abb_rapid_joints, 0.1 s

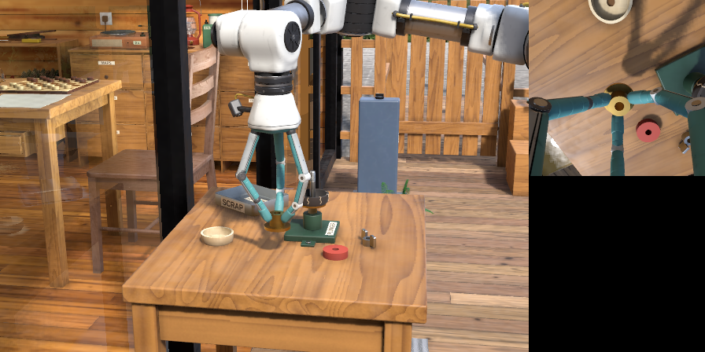R joints 107 10 -98 84 -80 86 37, 511 111 893, -1 0 -100, -81 -59 1, 20, tips 0 -14 199, 17 11 198, -13 9 199. Torso joints 259. Camera 223 1270 1296, 25 -93 -27, -97 -25 -2
MoveAbsJ [106.7,10.0,-97.5,83.6,-79.5,85.6,36.6], vmax, fine, tool0;
g_MoveTo 20.5;
Set_thumb [0.0,-14.0,198.9];
Set_index [16.8,10.9,197.9];
Set_middle [-13.2,8.7,198.9];
Set_torso [259.3];

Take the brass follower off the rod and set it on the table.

MoveAbsJ [103.6,9.4,-99.4,83.6,-82.4,82.4,37.2], vmax, fine, tool0;
g_MoveTo 6.0;
Set_thumb [0.0,-4.7,195.9];
Set_index [7.7,7.0,194.9];
Set_middle [-2.3,-0.3,193.9];
